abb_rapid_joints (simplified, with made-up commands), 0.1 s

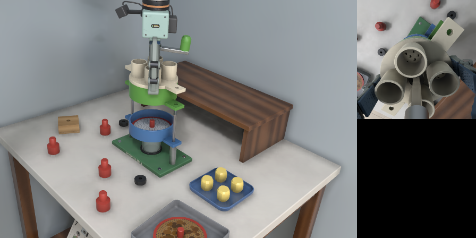R joints -8 33 -9 83 5 65 38, 581 18 219, -1 0 -100, 64 77 -1, 123. Torso joints 328. Base. Camera -9 -680 607, 62 63 -48, 73 -68 6
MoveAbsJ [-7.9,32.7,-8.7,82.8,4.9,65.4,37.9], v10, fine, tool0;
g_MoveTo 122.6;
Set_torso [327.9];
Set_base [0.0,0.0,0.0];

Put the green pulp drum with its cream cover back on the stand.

MoveAbsJ [-8.1,32.6,-8.7,83.8,4.6,64.2,37.7], v40, fine, tool0;
g_MoveTo 104.9;
Set_base [0.0,-0.2,0.0];
